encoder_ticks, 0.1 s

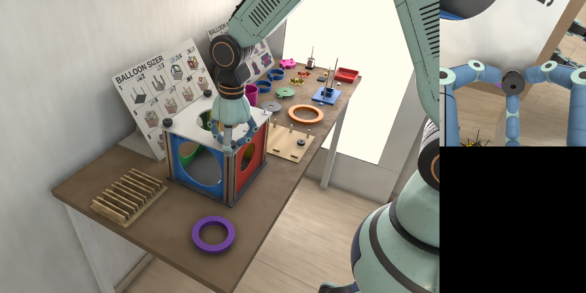R joints 1 16 117 0 40 -171, 409 -7 200, 0 0 -100, -98 17 0, 31, tips 0 -24 132, 20 12 132, -21 12 133. Torso joints 280. Base. Camera 101 562 690, 41 -68 -60, -86 -51 0
2058,2231,3378,2048,2498,104,31,0,-24,132,20,12,132,-21,12,133,280,0,0,2048

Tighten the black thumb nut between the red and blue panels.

2058,2231,3378,2048,2498,104,25,0,-19,132,16,9,132,-16,9,133,280,0,0,2048
